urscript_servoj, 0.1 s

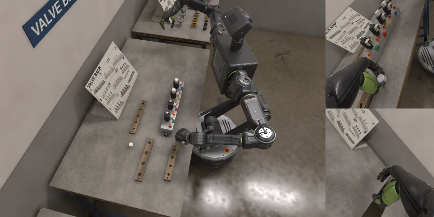R joints 111 104 -80 117 91 -83 13, 342 -471 219, 1 0 -100, 100 0 1, 44, tips 15 17 124, 24 77 125, 6 77 125, -10 41 66, -22 39 60. L joints 103 94 -112 109 118 -56 -58, 366 378 37, 3 -2 -100, -49 87 -3, 16, tips 15 -29 124, 25 -60 126, 6 -60 124, -10 -40 60, -21 -40 54. Torso joints 345. Base. Camera 562 1020 1212, -7 -60 -80, -99 13 -1
servoj([1.9325, 1.8124, -1.3895, 2.0350, 1.5835, -1.4459, 0.2265]) # right
rq_move(137) # right
set_thumb([0.015, 0.017, 0.124]) # right
set_index([0.024, 0.077, 0.125]) # right
set_middle([0.006, 0.077, 0.125]) # right
set_ring([-0.010, 0.041, 0.066]) # right
set_little([-0.022, 0.039, 0.060]) # right
servoj([1.7912, 1.6379, -1.9575, 1.8979, 2.0552, -0.9730, -1.0045]) # left
rq_move(213) # left
set_thumb([0.015, -0.029, 0.124]) # left
set_index([0.025, -0.060, 0.126]) # left
set_middle([0.006, -0.060, 0.124]) # left
set_ring([-0.010, -0.040, 0.060]) # left
set_little([-0.021, -0.040, 0.054]) # left
set_torso([0.345])
set_base([0.000, 0.000, 0.0000])

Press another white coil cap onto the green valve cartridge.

rq_move(136) # right
set_index([0.024, 0.077, 0.126]) # right
set_ring([-0.010, 0.040, 0.065]) # right
set_little([-0.021, 0.039, 0.060]) # right
servoj([1.8267, 1.5723, -1.8780, 1.9418, 2.0234, -1.0164, -0.8378]) # left
rq_move(252) # left
set_thumb([0.017, -0.046, 0.120]) # left
set_index([0.022, -0.049, 0.122]) # left
set_middle([0.006, -0.054, 0.122]) # left
set_ring([-0.010, -0.041, 0.058]) # left
set_little([-0.021, -0.041, 0.052]) # left
